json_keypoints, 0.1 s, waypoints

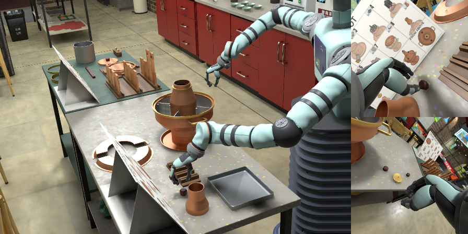R 502 -414 899, 0 0 -100, 96 -29 0, 14, tips 12 26 104, 18 53 106, 4 53 105. L 608 285 818, 0 0 -100, -94 -34 0, 27, tips 13 -20 105, 18 -59 105, 3 -60 106. Base. Camera 458 1554 1687, 11 -89 -44, -99 -9 -7
{"right": {"points": [502.6, -413.4, 1019.4, 486.1, -408.7, 899.5, 518.3, -418.4, 899.4], "thumb": [12.4, 26.3, 104.3], "index": [17.9, 52.5, 105.6], "middle": [3.6, 52.6, 105.5]}, "left": {"points": [608.4, 285.3, 937.6, 585.6, 277.5, 817.7, 630.3, 293.4, 817.5], "thumb": [12.9, -19.6, 104.7], "index": [17.7, -59.4, 105.3], "middle": [3.2, -59.7, 105.5]}, "base": [0.0, 0.0, 0.000]}

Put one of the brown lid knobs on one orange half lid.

{"right": {"points": [502.8, -413.1, 1019.2, 486.2, -408.2, 899.3, 519.0, -418.3, 899.2], "thumb": [12.5, 26.9, 104.3], "index": [18.0, 52.9, 105.4], "middle": [3.6, 53.4, 105.5]}, "left": {"points": [608.1, 285.0, 932.6, 581.6, 275.7, 812.7, 634.4, 294.3, 812.6], "thumb": [12.9, -15.0, 104.6], "index": [17.7, -63.5, 105.3], "middle": [3.3, -63.8, 105.5]}, "base": [-0.1, -0.1, -0.001]}
